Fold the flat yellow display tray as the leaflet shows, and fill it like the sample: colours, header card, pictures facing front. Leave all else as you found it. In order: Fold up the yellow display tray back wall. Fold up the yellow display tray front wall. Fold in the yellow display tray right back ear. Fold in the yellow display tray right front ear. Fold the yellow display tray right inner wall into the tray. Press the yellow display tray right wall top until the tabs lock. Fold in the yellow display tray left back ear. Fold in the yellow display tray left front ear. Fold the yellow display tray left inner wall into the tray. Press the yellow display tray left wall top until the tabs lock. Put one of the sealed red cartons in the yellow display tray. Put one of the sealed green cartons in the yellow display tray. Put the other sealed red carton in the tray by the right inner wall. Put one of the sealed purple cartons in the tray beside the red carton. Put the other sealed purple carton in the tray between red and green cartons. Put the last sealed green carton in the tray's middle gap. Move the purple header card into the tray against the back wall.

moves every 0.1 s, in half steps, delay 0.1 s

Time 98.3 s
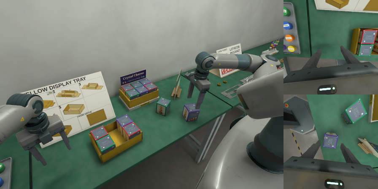C537 R575643419500600500478500597087e659587427 L414640333500600500572500569085e413564248

hold
hold
hold
hold
R504514498
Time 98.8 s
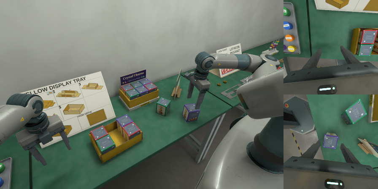C537 R575643419500600500478500597087e658587427 L414640333500600500572500569085e413564248

R505530496498502499497
R506548497e506508497
R504554498e504504498
R501552498500500500497e504506500
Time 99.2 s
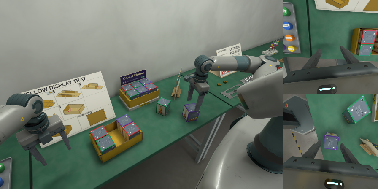C537 R575649418501600500478501598084e659588427 L414640333500600500572500569085e413564248

R501544498
R501530498502500501497
R501518498
R501506498501500503497
